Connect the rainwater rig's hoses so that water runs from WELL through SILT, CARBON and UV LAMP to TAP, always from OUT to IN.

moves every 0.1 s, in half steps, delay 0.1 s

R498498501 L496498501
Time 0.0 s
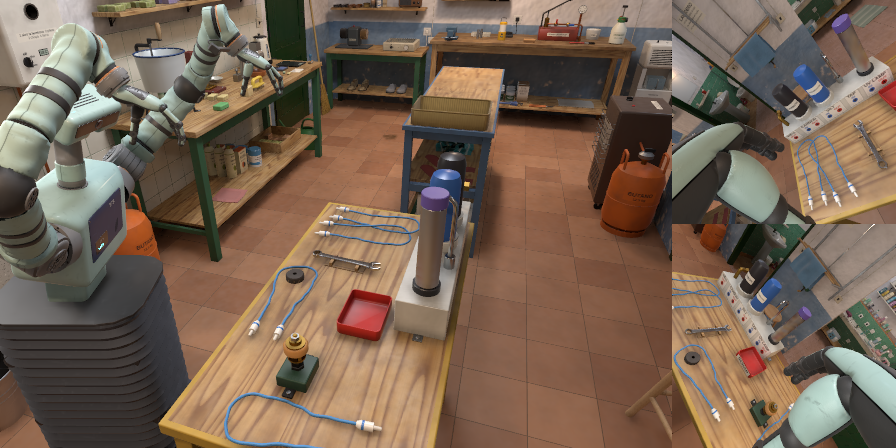C530 R410577472500600500600500499080t513490603i518589604m503590605e368575414 L450578566500600500400500501081t513510603i518411604m503411605e388584605

L498498499
L499496498499500498500
R496496499 L501494496499500496500
L504494493496500493500e500498500
L507494488495500491500e495498504
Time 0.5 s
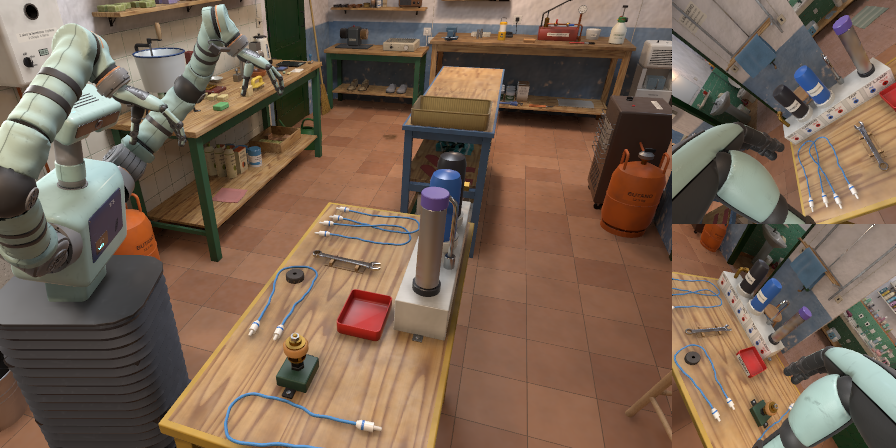C530 R410577472500600500600500499080t513490603i518589604m503590605e368575414 L450578565501600499400501500081t513510603i518411604m503411605e388584605

L508490485494502487500e497498503
L514488484493502483500e497500503
L520486482492504479500e495498505
L523482479491506476500e493498506
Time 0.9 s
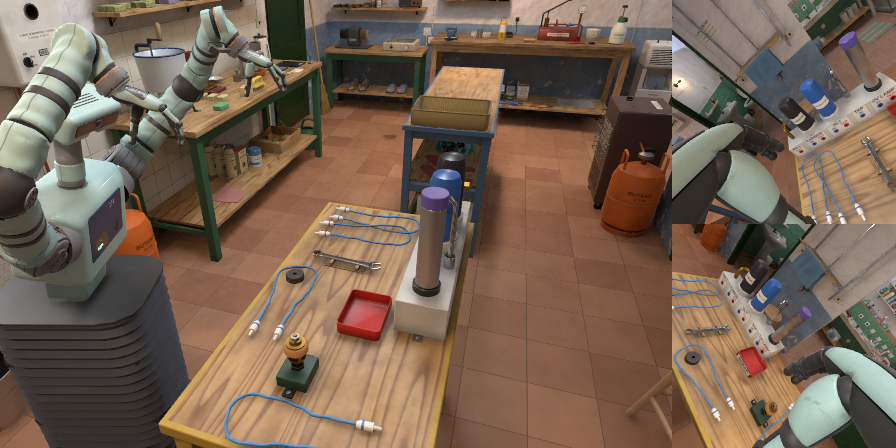C530 R410577472500600500600500499080t513490603i518589604m503590605e368575414 L453576562511599495401511501081t513510603i518411604m503411605e387583606

L525476476492508471500e491496507
L526474476495510466500e492498508
L528466473495512462500e490496509
L528464473496516457500e489498512
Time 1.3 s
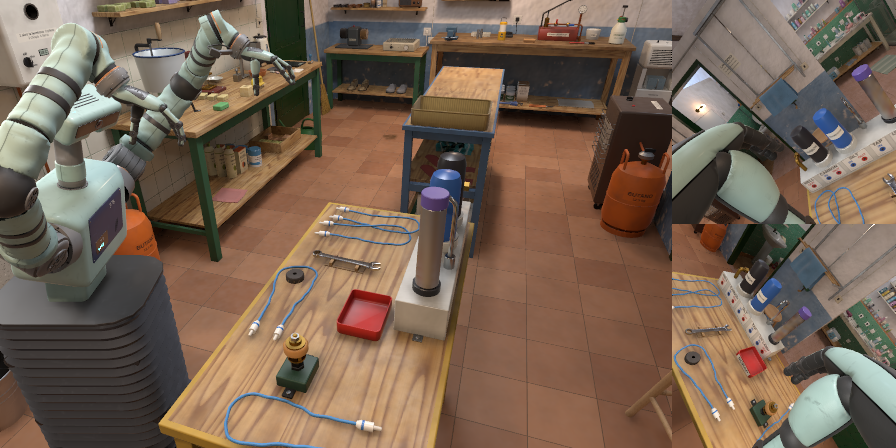C530 R410577472500600500600500499080t513490603i518589604m503590605e368575414 L460572557531595490405532506081t513510603i518411604m503410605e384582607

L525458470501520452500e489500512
L518454468504524447500e489498512
L511452466507528444500e485498515
L499450461513532442500e485498515
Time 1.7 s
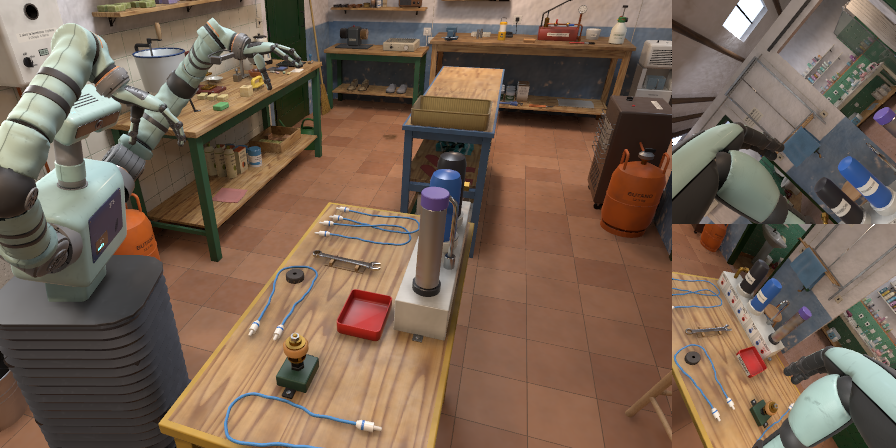C530 R410577472500600500600500499080t513490603i518589604m503590605e368575414 L468562549564576484428565522081t513510603i518411604m503410605e380581610

L487456456516536439500e487500514
L474462451520542438500e485500515
L463474448531544433500e485500515
L452486449555540416500e487498512
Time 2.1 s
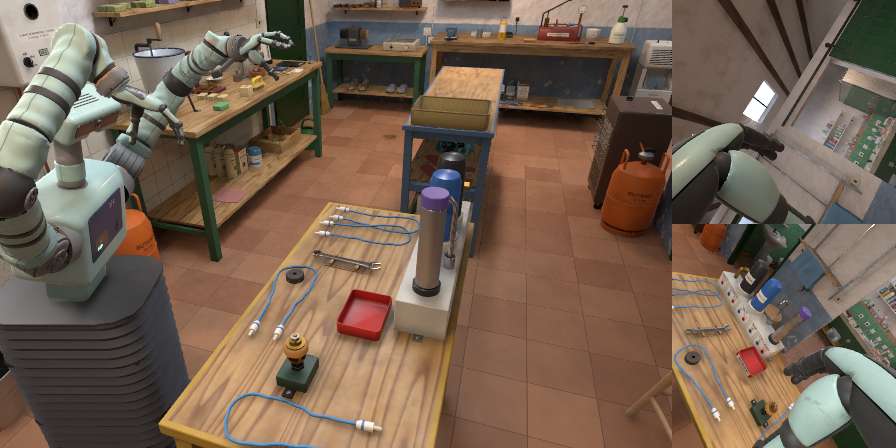C530 R410577472500600500600500499080t513490603i518589604m503590605e368575414 L466552539585544472473583550081t513510603i518411604m503410605e377580613

L446508449580534401500
L440534448592532393500
L434562450595536394500
L430592457596542400500
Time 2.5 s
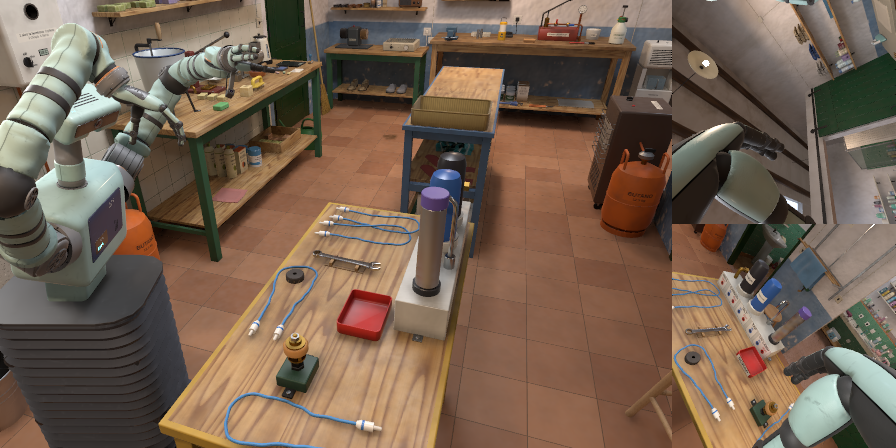C530 R410577472500600500600500499080t513490603i518589604m503590605e368575414 L455555527592497461538530587081t513510603i518411604m503410605e373579615

L425616469598550406500
L417626478594560415500
L409630488594568428500
L412630506593572440500e496482480
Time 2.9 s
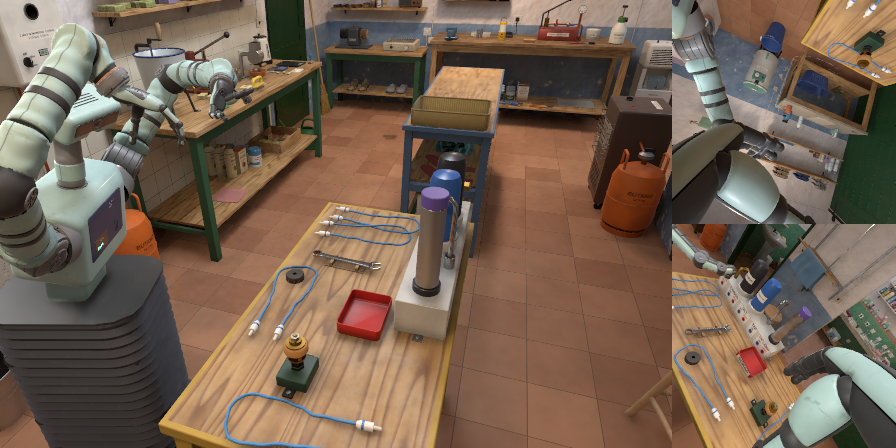C530 R410577472500600500600500499080t513490603i518589604m503590605e368575413 L437580519559487421558438553081t513510603i518411604m503410605e371578616

L424626532592570451500e495480476
L439616557589568462500
L453598576586562472500
L465580589583554479500
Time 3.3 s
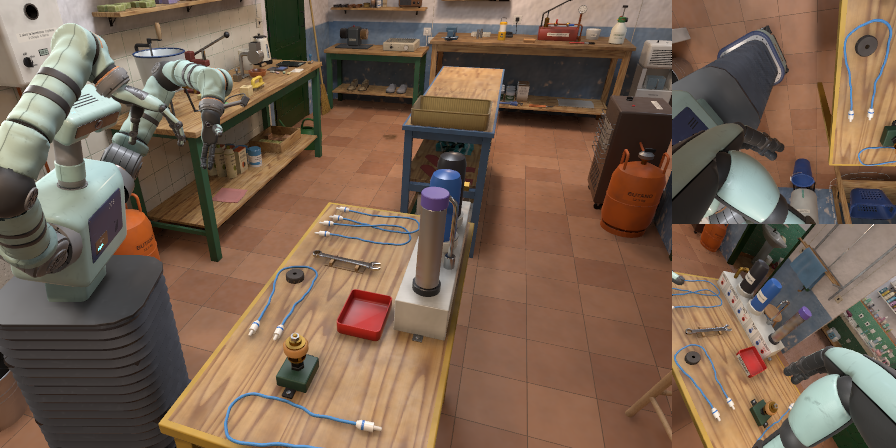C530 R410577472500600500600500499080t513490603i518589604m503590605e368575414 L421606525520529406542411481081t513510603i518411604m503410605e370576613

L475560594579546486500e500484479
L480538593574536491500e503488481
L484522590569528495500e501488481
L487508580562522499500e499488482
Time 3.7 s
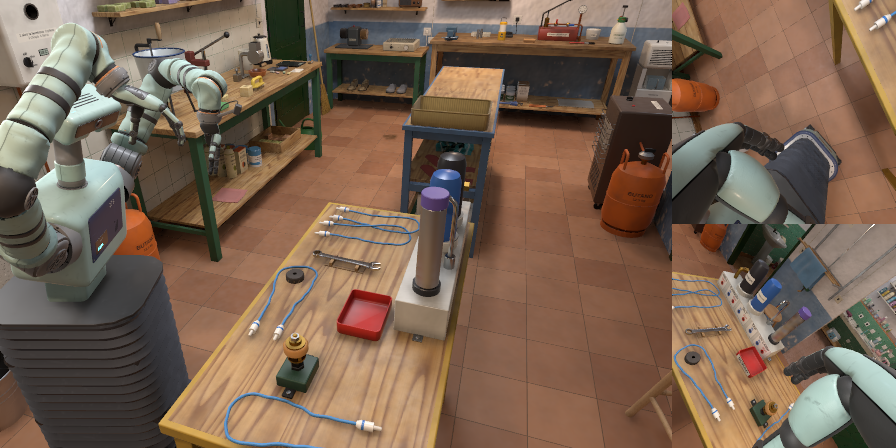C530 R410577472500600500600500499080t513490603i518589604m503590605e368575414 L414622546496577436516437424081t513510603i518411604m503410605e369573610

L489498570554514501500e499488482
L486492560548508501500e500490484
L484486548540502501500e498490486
L484484538534498501500e499492488
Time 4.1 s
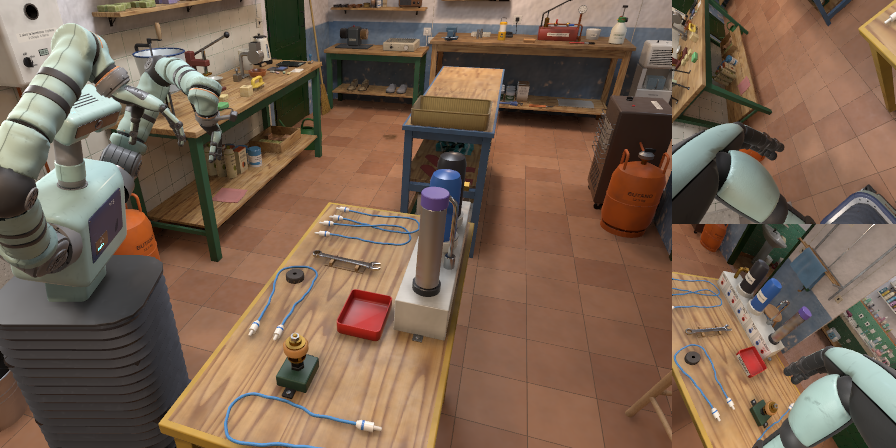C530 R410577472500600500600500499080t513490603i518589604m503590605e368575414 L410623565488596476507477403081t513510603i518411604m503410605e368570607

L485486529527496501500e501494489
L488488522521496500500e502496491
L490490517516496500500e500496492
L491492511512496499500e500496494
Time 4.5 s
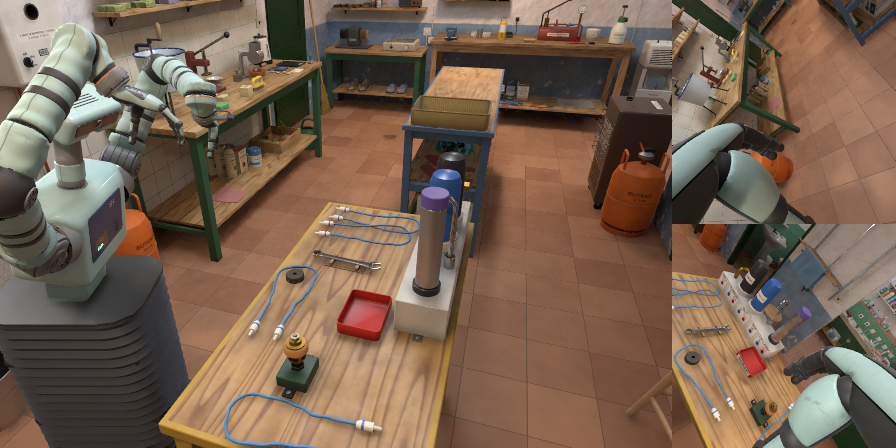C530 R410577472500600500600500499080t513490603i518589604m503590605e368575414 L408621571488599493509494401081t513510603i518411604m503410605e367570606

L493492506506496500500e503498495
L495494504504498501500
L497498503502500499500
L498498501
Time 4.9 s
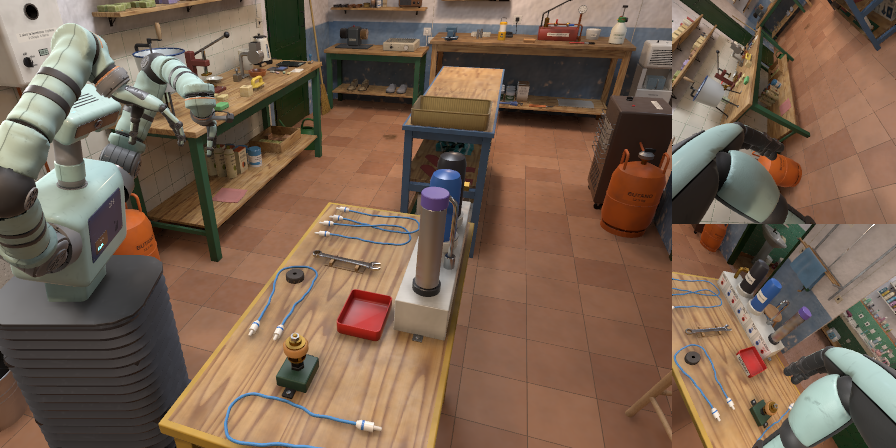C530 R410577472500600500600500499080t513490603i518589604m503590605e368575414 L407620573488599499512500401081t513510603i518411604m503410605e367569606

hold
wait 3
L496496501
L494494502
hold
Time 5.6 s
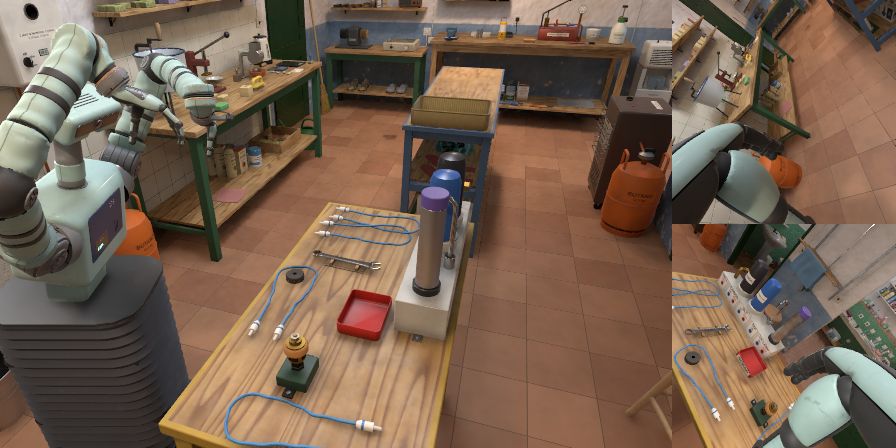C530 R410577472500600500600500499080t513490603i518589604m503590605e368575414 L407620573488599499512500401081t513510603i518411604m503410605e366569606

hold
hold
hold
B504504497
B511510493
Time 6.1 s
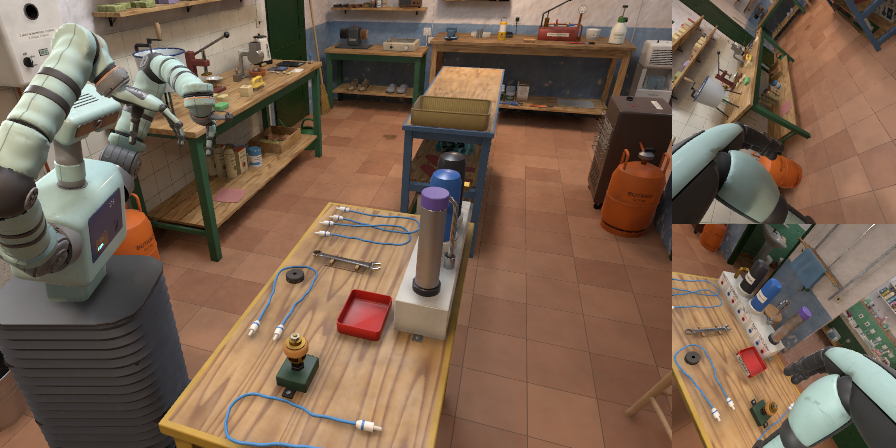C530 R410577472500600500600500499080t513490603i518589604m503590605e368575414 L407619573488599499511500401081t513510603i518411604m503410605e367569606

L503500503 B519517489
B526522486
B532528482
B538533478
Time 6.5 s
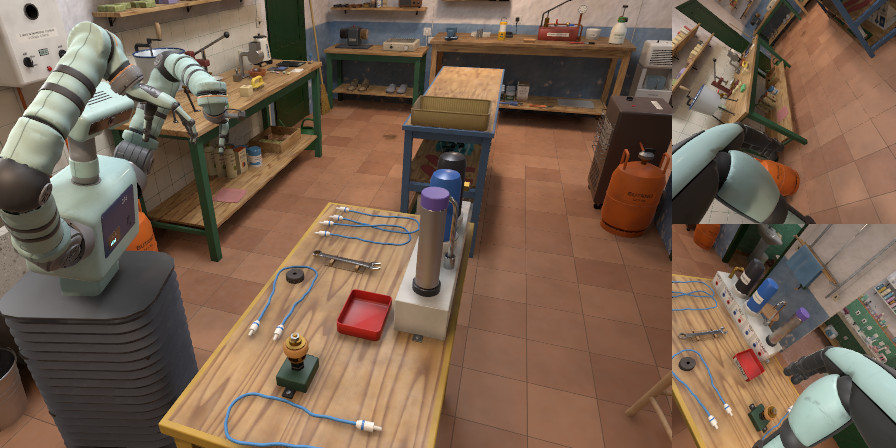C530 R419577477500600500600500495080t513490603i518589604m503590605e375575421 L421620579488599499507500400081t513510603i518411604m503410605e382569613

B543537475
B547540473
B549542472
B551543471
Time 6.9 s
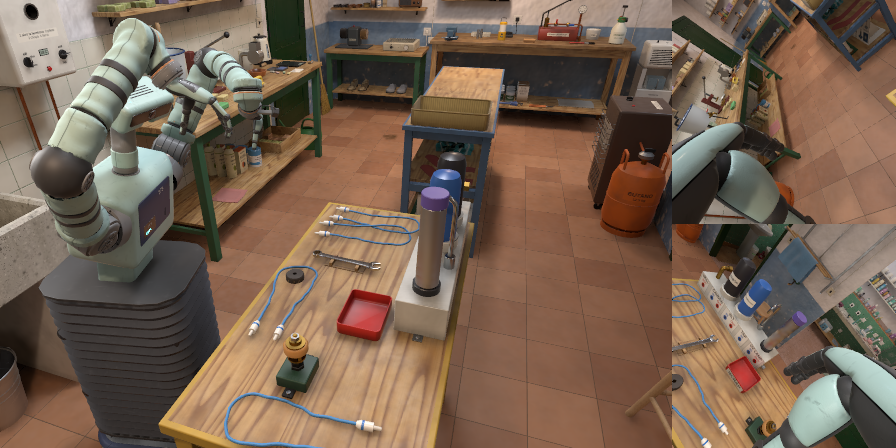C530 R434577485500600500599500488080t513490603i518589604m503590605e384575430 L443620586488599500500500400081t513510603i518411604m503410605e403569621

B552544471
B551543471
B549541472
B546539474
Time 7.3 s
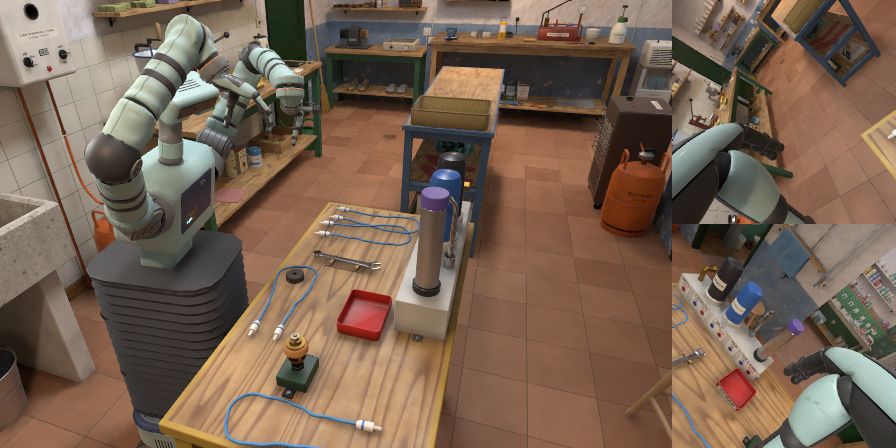C530 R455577494500600500598500479080t513490603i518589604m503590605e399575443 L472620593488599501491500400081t513510603i518411604m503410605e435569632

B542537476
B537532478
B531527482
B525522486
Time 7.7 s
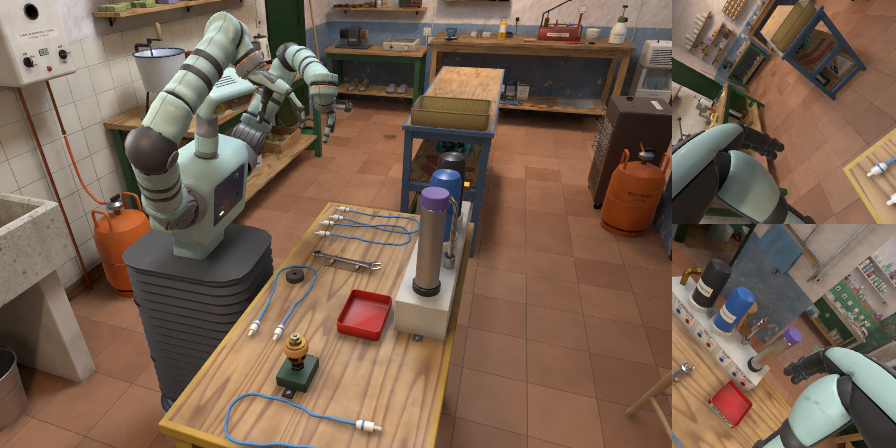C530 R473577500500600500596500471080t513490603i518589604m503590605e415575455 L498620598488599502483500401081t513510603i518411604m503410605e467569639

B518516490
B511509494
hold
hold
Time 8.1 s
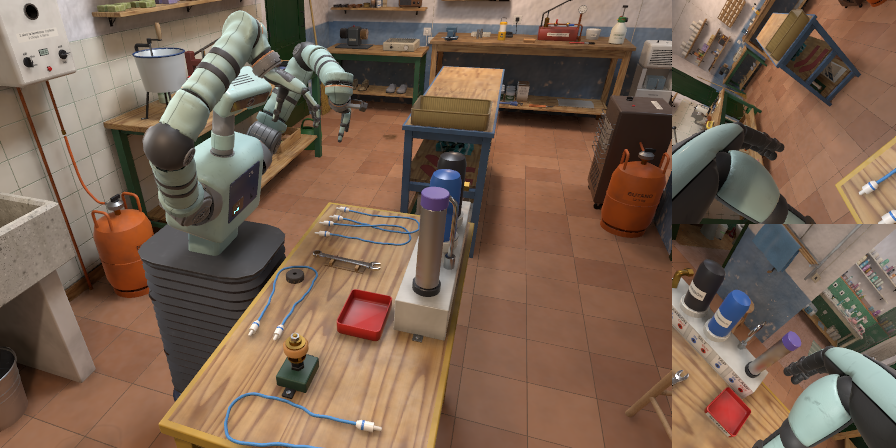C530 R478577501500600500595500469080t513490603i518589604m503590605e419575457 L505620598488599502481500402081t513510603i518411604m503410605e475569641

hold
hold
hold
hold
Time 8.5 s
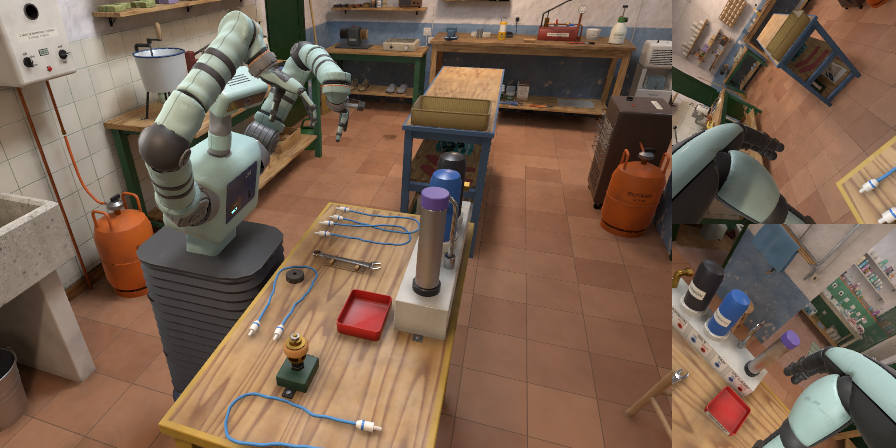C530 R477577500500600500595500470080t513490603i518589604m503590605e419575457 L504620598488599502481500402081t513510603i518411604m503410605e475569641

hold
hold
hold
hold
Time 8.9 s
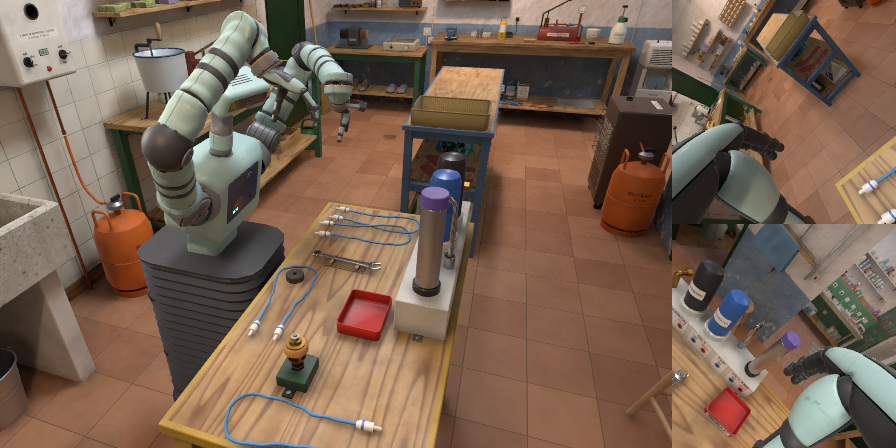C530 R477577500500600500595500470080t513490603i518589604m503590605e419575457 L504620598488599502481500402081t513510603i518411604m503410605e475569641

hold
hold
Li501500500m501500500
Li502500500
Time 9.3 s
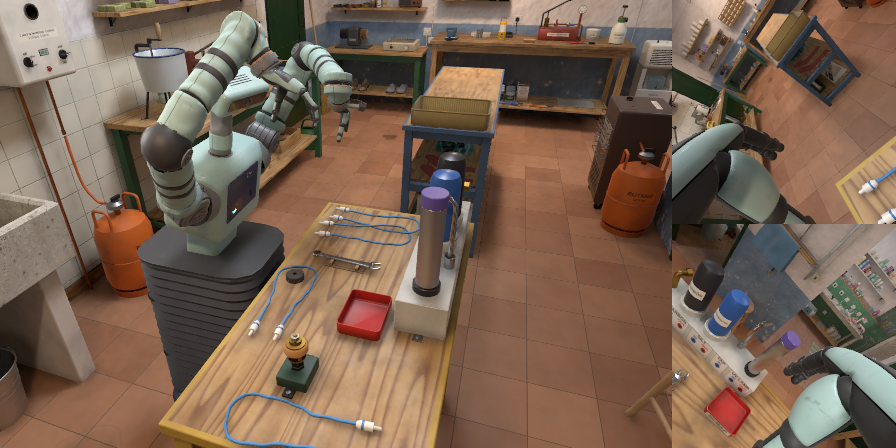C530 R477577500500600500595500470080t513490603i518589604m503590605e419575457 L504620598488599502481500402081t513510603i518411604m504410605e475569641

Lm502500500
hold
hold
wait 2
L496518499t500497501i500507501m500504500
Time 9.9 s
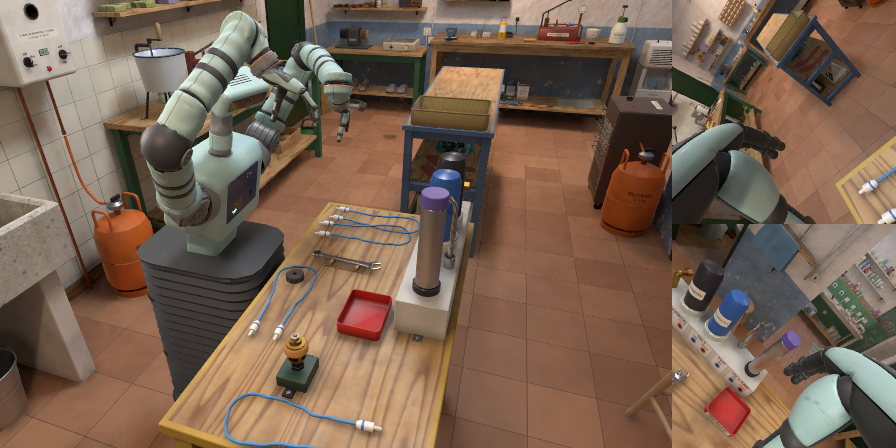C530 R477577500500600500595500470080t513490603i518589604m503590605e419575457 L504620598488599502481500402081t513510603i520411604m505410605e475569641

L495540495t500491501i500512501m500510500
L494564493t500489501i500514501m500512500
L493580491t500488500i500512500m500512500
L493588490t500489500i500511500m500512500
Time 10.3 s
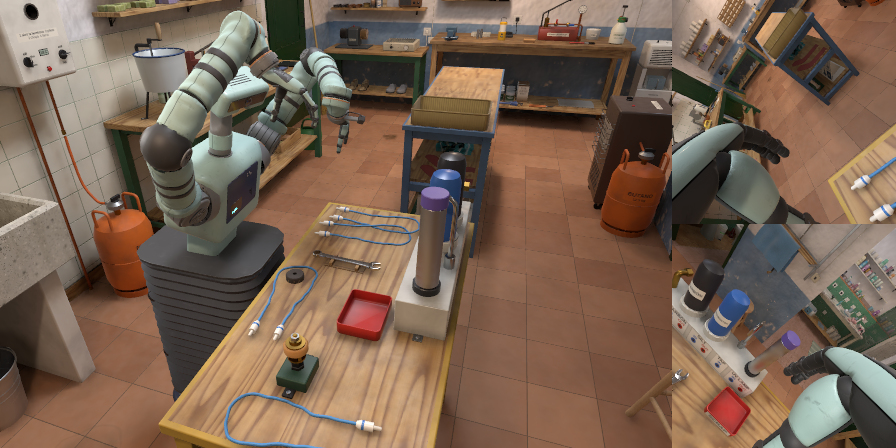C530 R477577500500600500595500470080t513490603i518589604m503590605e419575457 L503633596488599503481500402063t513500605i520426606m505422605e485576641

L493590490t500489500i500511500m500512500
L491590490t500487500i500511500m500512500
L491588490t500488500i500511500m500512500
L491588490t500489500i500506500m500510500
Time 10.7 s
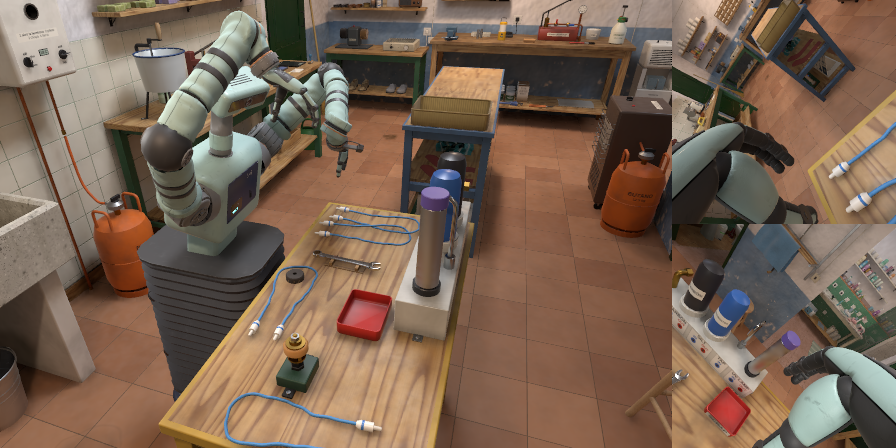C530 R477577500500600500595500470080t513490603i518589604m503590605e419575457 L502654594488599503481501402036t513486605i520439606m505436605e497588638

L491588490t500495500i500505500m500505500
L490588488t500497500m500504500
L490584486t500497499i500503499m500502499
L491564490t501484496i499508498m500508497
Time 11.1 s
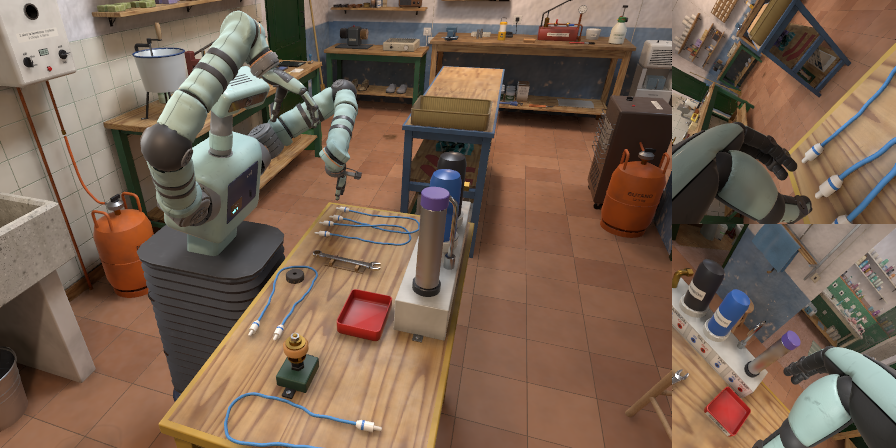C530 R477577500500600500595500470080t513490603i518589604m503590605e419575457 L501672591488599503481501402025t513481605i520443606m505443605e505598633

L494540493t500497499i500502499m500502499
L495516497t501489497i500505499m500505499
Lt499506502i501495501m500496502
L498498501
